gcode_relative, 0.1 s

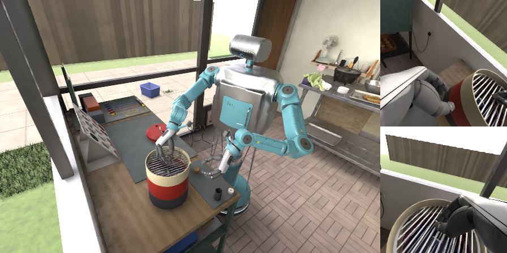R 690 -45 243, 23 46 -86, 93 -36 6, 0, tips 16 39 123, 21 53 125, 5 52 125. L 599 98 222, 33 -80 -50, -65 -58 49, 28, tips 15 -26 124, 21 -68 126, 5 -68 125. Base. Camera 1130 401 832, -67 -50 -55, -62 78 5

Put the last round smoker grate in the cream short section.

T1 G91 G1 X0.2 Y0.1 Z-3.2
T2 G91 G1 X0.0 Y0.0 Z0.0 A0.0 B0.0 C0.0 S28.0
